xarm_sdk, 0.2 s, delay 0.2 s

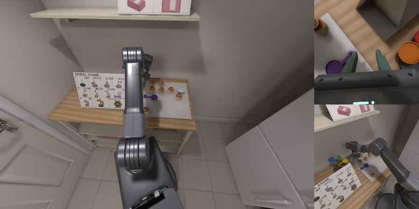R 647 -201 963, -24 48 -84, 89 45 1, 43. Base. Head -24 50. Camera -96 -33 1578, 58 -26 -77, -41 -91 0
arm.set_servo_cartesian([646.9, -200.9, 962.9, 179.6, -32.5, 117.2])
arm.set_gripper_position(331)
base.move(0.0, 0.0, 0.0)
head.move(-24.1, 50.0)

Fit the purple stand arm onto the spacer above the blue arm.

arm.set_servo_cartesian([592.2, -212.0, 913.9, 179.9, -30.1, 135.0])
base.move(-0.2, 0.0, 0.0)
head.move(-24.2, 49.9)
